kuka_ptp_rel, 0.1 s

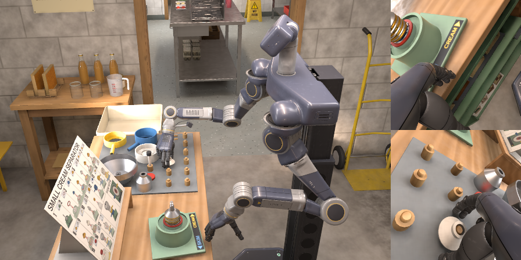R joints 55 43 -59 66 72 -84 -80, 496 -272 27, 0 2 -100, 27 96 2, 72, tips 15 3 125, 24 90 126, 6 90 125, -10 40 66, -21 39 59. L joints -40 -39 47 126 37 -75 -21, 264 255 38, -23 7 -97, -89 39 23, 96, tips 15 12 123, 21 -106 124, 4 -106 125, -13 -107 122, -28 -104 102. Torso joints 619. Base. Camera 380 1322 1093, -1 -87 -49, -100 2 -2

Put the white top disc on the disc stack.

R: PTP_REL {A1 -0.27, A2 0.18, A3 0.10, A4 -0.08, A5 0.07, A6 0.01, A7 0.19}
R: GRIP(72.0)
